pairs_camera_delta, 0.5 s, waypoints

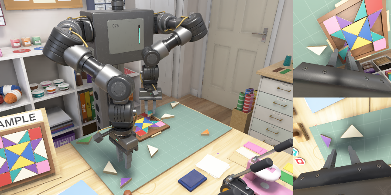R -80 231 800, 0 90 43, -64 -33 69, 37. L 18 69 1129, 1 91 42, -100 2 -3, 26. Base. Camera 604, 0 -91 -42

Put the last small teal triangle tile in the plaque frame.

R: position x=+0 y=+30 z=-44 rotation rx=-0.4 ry=-7.9 rz=-4.0 | L: position x=-47 y=+9 z=+5 rotation rx=+0.2 ry=+6.7 rz=+3.3 grip=-6
